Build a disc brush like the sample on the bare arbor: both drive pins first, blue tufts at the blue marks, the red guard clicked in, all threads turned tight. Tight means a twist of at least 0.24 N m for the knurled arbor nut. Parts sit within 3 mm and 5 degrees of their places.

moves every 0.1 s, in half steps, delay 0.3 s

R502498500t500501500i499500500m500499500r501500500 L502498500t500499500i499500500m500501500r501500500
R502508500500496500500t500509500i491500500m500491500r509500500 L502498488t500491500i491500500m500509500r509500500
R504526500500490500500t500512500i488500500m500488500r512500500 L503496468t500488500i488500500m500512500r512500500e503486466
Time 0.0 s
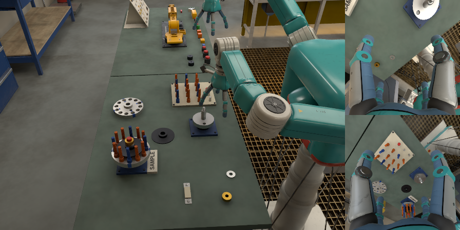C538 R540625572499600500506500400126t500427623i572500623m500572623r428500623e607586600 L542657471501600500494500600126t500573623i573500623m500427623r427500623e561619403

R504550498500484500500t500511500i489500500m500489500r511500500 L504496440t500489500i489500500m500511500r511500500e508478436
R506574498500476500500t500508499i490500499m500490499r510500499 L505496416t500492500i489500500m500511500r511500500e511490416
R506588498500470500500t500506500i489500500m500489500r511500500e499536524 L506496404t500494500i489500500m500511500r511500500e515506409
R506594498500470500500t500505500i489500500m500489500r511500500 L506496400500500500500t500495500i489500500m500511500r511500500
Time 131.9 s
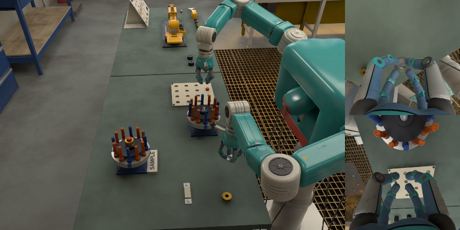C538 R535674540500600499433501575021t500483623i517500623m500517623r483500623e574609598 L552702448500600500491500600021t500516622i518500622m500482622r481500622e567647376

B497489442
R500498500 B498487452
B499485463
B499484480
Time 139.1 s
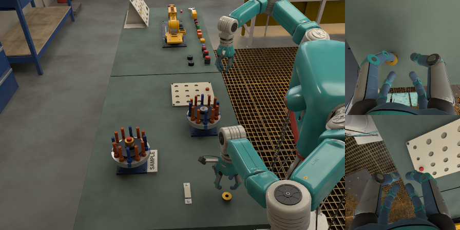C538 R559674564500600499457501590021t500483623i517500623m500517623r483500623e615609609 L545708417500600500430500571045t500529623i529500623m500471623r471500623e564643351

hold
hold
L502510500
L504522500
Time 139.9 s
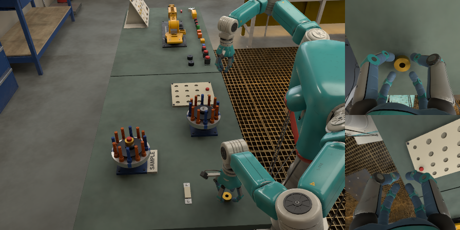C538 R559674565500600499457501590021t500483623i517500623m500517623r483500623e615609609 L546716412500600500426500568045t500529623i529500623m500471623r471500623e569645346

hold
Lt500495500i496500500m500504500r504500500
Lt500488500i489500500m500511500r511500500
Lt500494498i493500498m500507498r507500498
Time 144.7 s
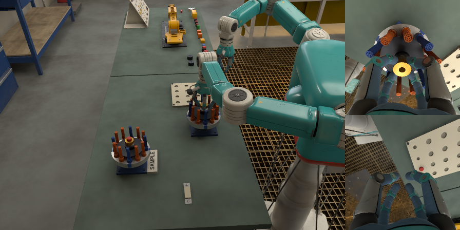C538 R559674565500600499457501590021t500483623i517500623m500517623r483500623e615609609 L531689509500600500402500518027t500519623i521500622m500479622r480500622e550638440

L502498498500610500500
L502498498500608500500
L500498498500608500500
L500498498498610500500
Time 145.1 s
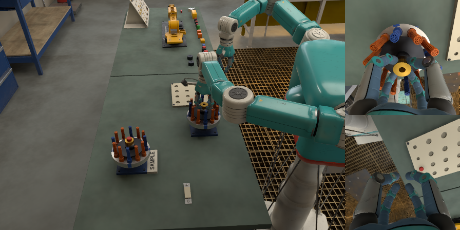C538 R559674565500600499457501590021t500483623i517500623m500517623r483500623e615609609 L531689509500600500447500585027t500520623i520500622m500479622r480500622e550636440

L500498498498610500500e502508502
L500498498500608500500
L500498498500608500500
L500498498498610500500
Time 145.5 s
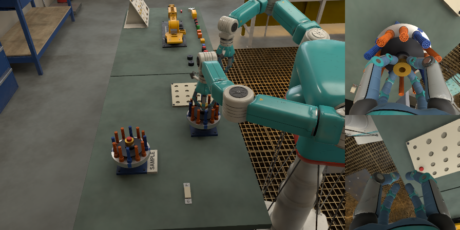C538 R559674565500600499457501590021t500483623i517500623m500517623r483500623e615609609 L531689509500600500528500596027t500520623i520500622m500479622r480500622e550635440

L500498500498610500500
L500498500500610500500
L500498500500610500500
L498498500500608500500
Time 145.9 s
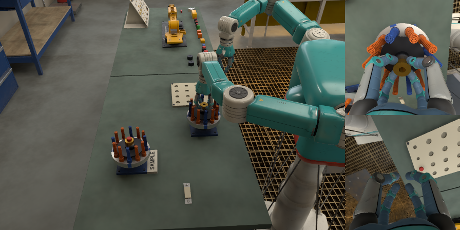C538 R559674565500600499457501590021t500483623i517500623m500517623r483500623e615609609 L531689509500600500589500545027t500520623i520500622m500479622r480500622e550636440

L500498500500608500500
L500500500500610502500t500487493i482499491m500519490r518499491
L500500500500610502500t500495499i493500498m500507498r507500498
L500498500500594500500t500501500i501500500m500499500r499500500
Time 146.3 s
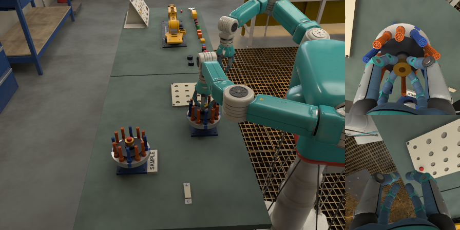C538 R559674565500600499457501590021t500483623i517500623m500517623r483500623e615609609 L531689509501600500589499455027t500520623i520500622m500479622r480500622e550635440

L500498502500518500500t500502500i502500500m500498500r498500500
L500500502500436500500t500503500i503500500m500497500r497500500
L500498500500398500500t500503500i503500500m500496500r496500500
L502498500500392500500t500505500i505500500m500496500r495500500e500506502
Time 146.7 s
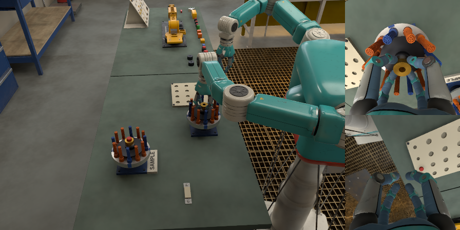C538 R559674565500600499457501590021t500483623i517500623m500517623r483500623e615609609 L531689509500600500553500415031t500522623i523500623m500477623r478500623e550634439

L502496500500392500500i504500500m500497500
L502496500500392502500
L502494500500390502500
L504498500502390500500
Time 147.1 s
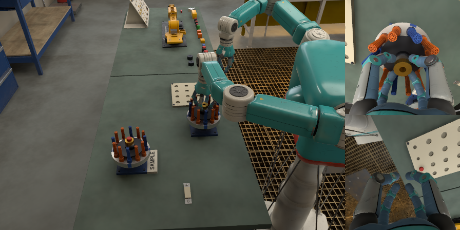C538 R559675565500600499457501590021t500483623i517500623m500517623r483500623e615609609 L531689509501600500595499469039t500526623i526500623m500474623r474500623e550635440

L502498500502392500500e500510498
L500496498500392500500
L502496500500392500500
L502498500500392502500
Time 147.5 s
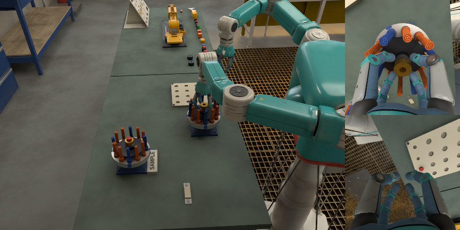C538 R559674565500600499457501590021t500483623i517500623m500517623r483500623e616610609 L531689509500600500587500549042t500528623i528500623m500473623r472500623e550635440

L502498500502390502500
L502496498502390500500
L502496498500392500500
L502496500500392500500
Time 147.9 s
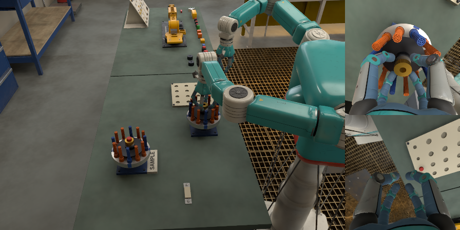C538 R559674565500600499457501590021t500483623i517500623m500517623r483500623e616609609 L531689509500600499523501597042t500528623i528500623m500473623r472500623e550636440

L502496500500392500500
L502498498502392500500e498508500
L502498500502392502500
L502498500500390500500
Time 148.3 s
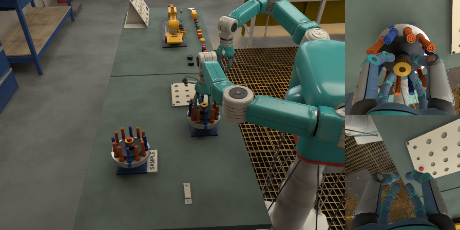C538 R559674565500600499457501590021t500483623i517500623m500517623r483500623e616609609 L531689509500600500444500583042t500528623i528500623m500473623r472500623e550636440

L502496500500390500500
L502496500500392500500
L502496500500392500500e502508502
L502496500500392500500
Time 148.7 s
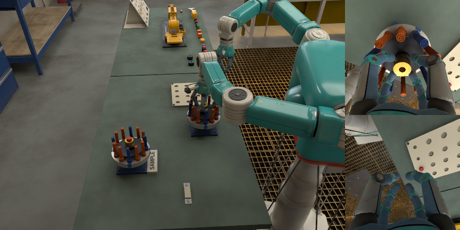C538 R559674565500600499457501590021t500483623i517500623m500517623r483500623e616609609 L531689509500600500400500503042t500528623i528500623m500473623r472500623e550637440

L502498498500392500500
L500498498500390502500t500496500i497500501m500503501r503500501
L500496500502390502500t500490500i490500501m500510501r510500501
L502496500502400500500t500495498i493500498m500507498r506500498
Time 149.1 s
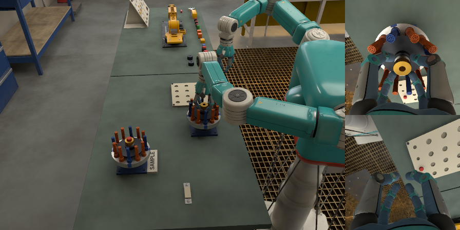C538 R559674565500600499457501590021t500483623i517500623m500517623r483500623e616610609 L531688509500600500423500437042t500528623i528500623m500473623r472500623e550638440

L502496500500438500500t500497500i497500500m500503500r503500500
L502498500500478500500t500497499i496500498m500505498r503500499
Lt500490497i486500495m500515495r513500496
Lt500483493i476500489m500523489r523500489
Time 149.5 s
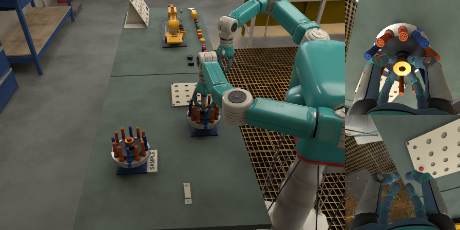C538 R559674565500600499457501590021t500483623i517500623m500517623r483500623e616610609 L531689509500600500490500401032t500523623i523500623m500478623r478500623e550639440

L502496500500508500500t500481490i473500485m500527485r526500485
L502496500500546500500i474500486r525500486e502506500
L502496500500586500500
L502496500500604500500t500485492i478500489m500522488r521500489
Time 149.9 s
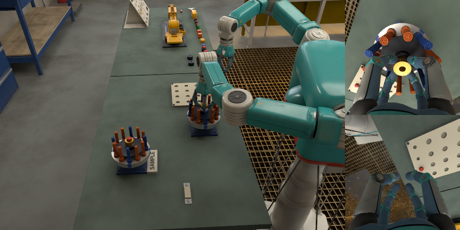C538 R559674565500600499457501590021t500483623i517500623m500517623r483500623e616610609 L531689509500600500491500400028t500521623i521500623m500480623r480500623e550639440

L502496500498608500500t500488494i482500491m500519491r517500491
L502496500498610500500
L502496498500610500500
L500496498500608500500t500487494
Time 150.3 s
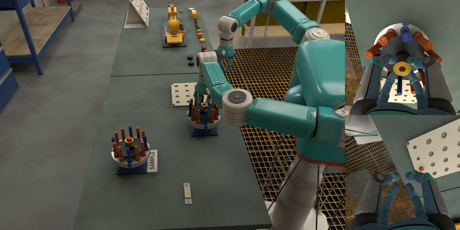C538 R559674565500600499457501590021t500483623i517500623m500517623r483500623e615609609 L531689509500600500426500433028t500521623i521500623m500480623r480500623e550639440

L500496498500608500500
L500496498500608500500t500486494i480500491m500520490r519500491
L500496498500608502500t500485493i478500489m500522488r521500489
L500496500500610502500t500483491i476500487m500525486r524500487
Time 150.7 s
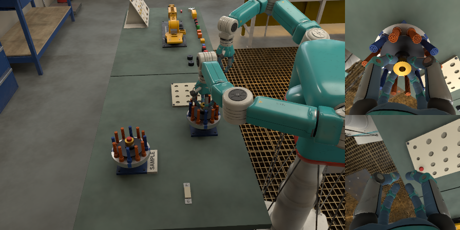C538 R559674565500600499457501590021t500483623i517500623m500517623r483500623e615609609 L531689509501600500400501510028t500521623i521500623m500479623r480500622e550637440

L500496500500610500500t500482491i475500486m500526485r525500486
L500496500500608500500
L500496500500608500500e500504500
L500496500500608500500
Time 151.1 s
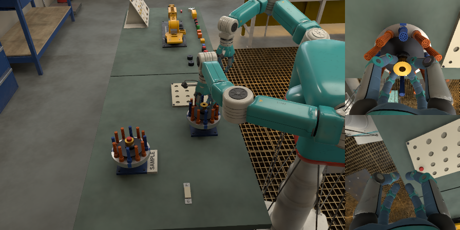C538 R559674565500600499457501590021t500483623i517500623m500517623r483500623e615609609 L531689509500600500440500580027t500520623i521500623m500480623r480500622e550636440

L500496500500608500500
L500496500500608502500
L500496500500608502500
L500496500500610500500
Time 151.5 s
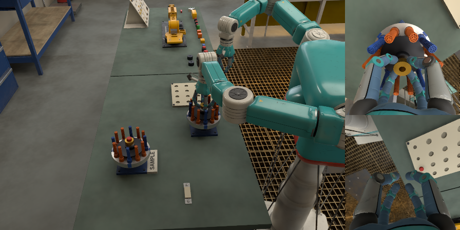C538 R559674565500600499457501590021t500483623i517500623m500517623r483500623e615609609 L531689509501600500508500600027t500520623i521500623m500480623r480500622e550636440

L500496500500610500500
L500496500500608500500
L500496500498608500500
L500496500498610500500t500485493i479500490m500522489r521500489
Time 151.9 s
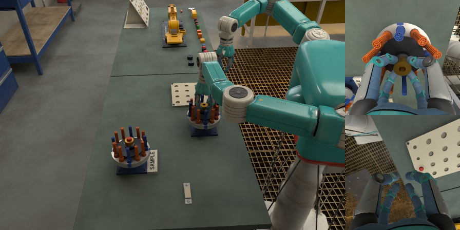C538 R559674565500600499457501590021t500483623i517500623m500517623r483500623e616609609 L531689509500600500585500553027t500521623i521500623m500480623r480500622e550635439

L500496500500610500500t500483492i476501488m500524487r524500487
L502496500500608500500t500482491i475501487m500526486r525500486
L502496500500608500500t500486493i481500491m500520490r519500490
L502496500500608500500t500495498i493500497m500507497r507500497
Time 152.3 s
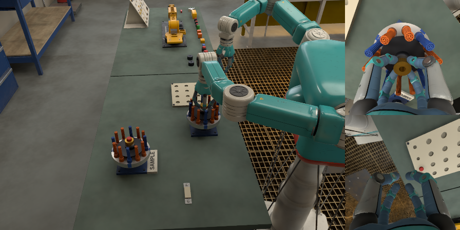C538 R559674565500600499457501590021t500483623i517500623m500517623r483500623e616609609 L531689509500600500596499473028t500521623i521500623m500480623r480500622e550634440

L502496500500594500500t500501500i501500500m500499500r499500500
L502496500500518500500t500502500i502500500m500498500r498500500e500506504
L502496500500436500500t500503500i503500500m500497500r497500500
L502498500500398500500t500504500i504500500m500496500r496500500
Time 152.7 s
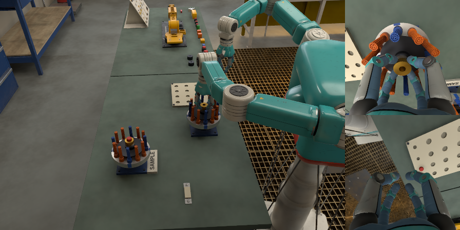C538 R559674565500600499457501590021t500483623i517500623m500517623r483500623e616609609 L531689509500600500550500413030t500522623i522500623m500479623r479500623e550634439

L502498500500392502500t500505500i505500500m500494500r495500500
L502498500500392502500i503500500m500496500
L502496500502392500500t500502500i502500500
L502496498502392500500
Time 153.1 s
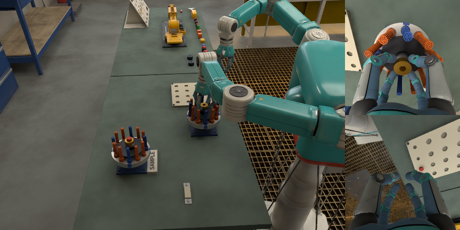C538 R559674565500600499457501590021t500483623i517500623m500517623r483500623e616610609 L531689509500600500591500459039t500526623i526500623m500474623r475500623e550635440

L502498498500390500500
L502498500500390500500e502508504
L502498500502392500500
L502498500502392500500
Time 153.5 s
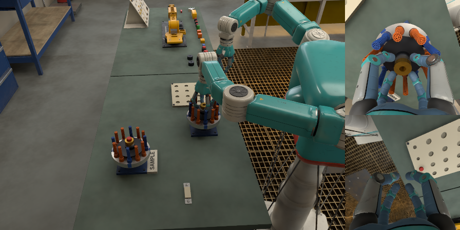C538 R559674565500600499457501590021t500483623i517500623m500517623r483500623e616610609 L531689509500600500595500530043t500528623i528500623m500472623r472500623e550635440

L500498498500392500500
L502496500500392500500
L502496500500392502500
L502498500500392502500
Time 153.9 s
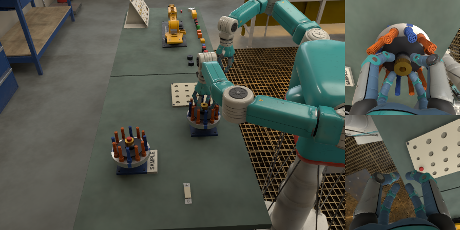C538 R559674565500600499457501590021t500483623i517500623m500517623r483500623e616609609 L531689509500600500533500595043t500528623i528500623m500472623r472500623e550636440

L502498500500392500500
L502498500502390500500e500510500
L502496498502390500500
L502496498500392500500
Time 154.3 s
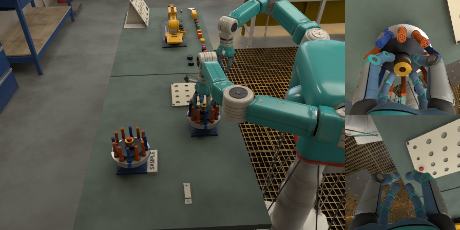C538 R559674565500600499457501590021t500483623i517500623m500517623r483500623e615609609 L531689509500600500452500588043t500528623i528500623m500472623r472500623e550636440

L502496500500392500500
L502498502500392500500
L502498500500392500500
L502496498500392502500
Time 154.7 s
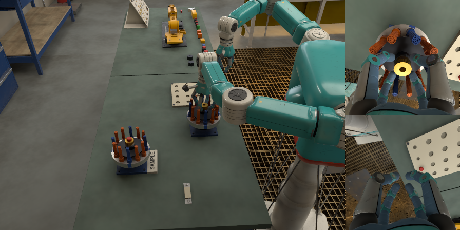C538 R559674565500600499457501590021t500483623i517500623m500517623r483500623e615609609 L531689509500600500406500534043t500528623i528500623m500472623r472500623e550637440

L502496498500392502500
L502498500502390500500e500510500
L502498500502390500500t500496500i495500500m500505500r504500500
L500498498500392500500t500489500r510500500
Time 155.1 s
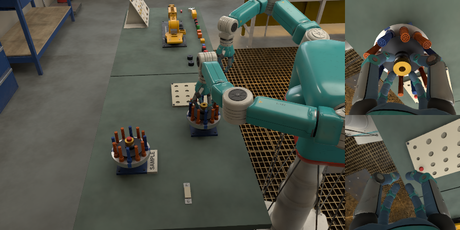C538 R559674565500600499457501590021t500483623i517500623m500517623r483500623e615609609 L531689509500600499416499445043t500528623i528500623m500472623r472500623e550638440

L502496500500400500500t500495500i494500500m500506500
L502496500500436500500t500495500i494500500m500506500r505500500
Lt500499500i497500500m500506500r500500499
Lt500492497i490500496m500509496r510500496
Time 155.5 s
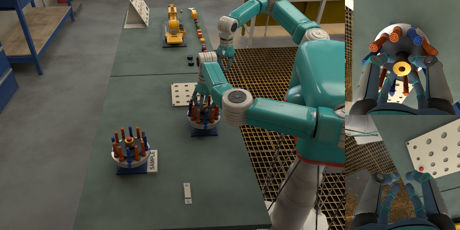C538 R559674565500600499457501590021t500483623i517500623m500517623r483500623e616609609 L531689509500600500473500404033t500522623i525500623m500476623r477500623e550639440

Lt500486493i483500491m500516491r518500491
L502498500500508500500t500485492i481500490m500518490r520500490
L502498500500546500500t500486493i482500491r518500491
L502496500500586500500t500487494
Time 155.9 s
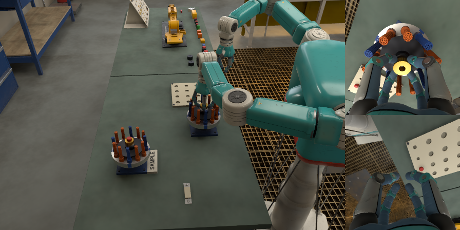C538 R559674565500600499457501590021t500483623i517500623m500517623r483500623e616609609 L531689509500600499491499400030t500521624i522500624m500478624r479500623e550639440

L502496500500604500500
L502496500500608500500
L502496498500610500500e500504498
L502496498500608500500
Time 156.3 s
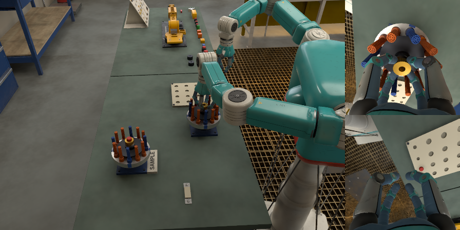C538 R559674565500600499457501590021t500483623i517500623m500517623r483500623e616609609 L531689509500600499450500414028t500520623i522500623m500479623r480500622e550639440

L502496498500608500500
L502496498500608500500t500485493i480501490m500520490r520500490
L502496498498608500500t500486494i481501491m500519491r519501491
L500496498498608500500t500484492i479501489m500521489r522501489
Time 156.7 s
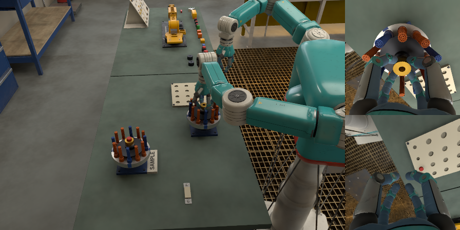C538 R559674565500600499457501590021t500483623i517500623m500517623r483500623e615609609 L531689509500600500402500478028t500520623i522500623m500479623r480500622e550638440

L500496498500610500500t500482491i477501487m500523487r524501487
L500496498500610500500i475501486m500524486r525501486
L500496498500608502500i476501487
L500496498500608502500i476501487
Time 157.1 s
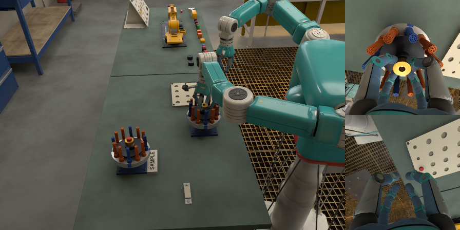C538 R559674565500600499457501590021t500483623i517500623m500517623r483500623e615609609 L531689509501600500425501566028t500520623i522500623m500479623r480500622e550637440

L500496498500608500500
L498496500498608500500
L498496500498608500500
L500496500500608500500
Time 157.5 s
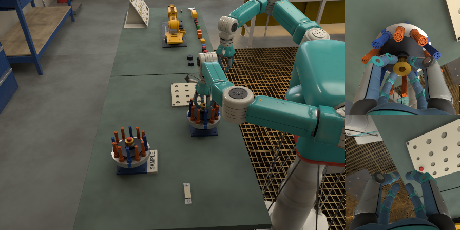C538 R559674565500600499457501590021t500483623i517500623m500517623r483500623e615609609 L531689509500600500497500600028t500520623i521500622m500479622r480500622e550636439

L498496500500608500500e500504498
L500496500500608502500
L500496500500608502500
L500496502500610500500
